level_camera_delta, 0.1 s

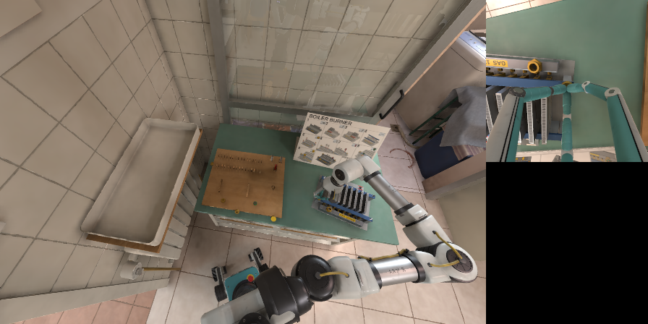R 399 918 324, 0 100 0, -63 0 77, 1, tips 0 -7 198, 6 3 198, -6 3 198. Base. Camera 992, 0 86 50, 100 0 0

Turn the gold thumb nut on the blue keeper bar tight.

R499498499500493500504t500499501i501502501m498501501 B500500500
